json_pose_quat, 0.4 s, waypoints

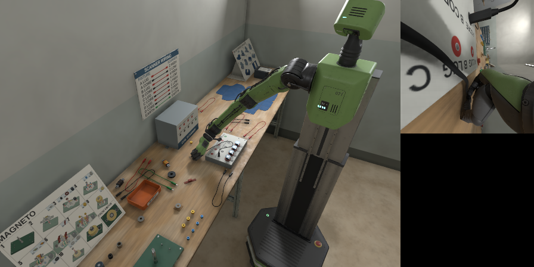R 235 -622 2, 38 -60 -70, 85 53 1, 5, tips 17 32 106, 18 62 108, 7 43 74, -10 40 66. Base. Camera 1107 136 1059, -62 -50 -61, -61 79 -1
{"arm": {"position": [0.235, -0.622, 0.002], "rotation": [0.339, 0.450, 0.805, -0.185], "gripper": 0.005, "thumb": [0.017, 0.032, 0.106], "index": [0.018, 0.062, 0.108], "middle": [0.007, 0.043, 0.074], "ring": [-0.010, 0.040, 0.066]}, "base": [0.000, 0.000, 0.000]}

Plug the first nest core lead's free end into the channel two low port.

{"arm": {"position": [0.235, -0.623, 0.001], "rotation": [0.339, 0.449, 0.805, -0.187], "gripper": 0.000, "thumb": [0.018, 0.036, 0.106], "index": [0.019, 0.054, 0.108], "middle": [0.007, 0.043, 0.075]}}
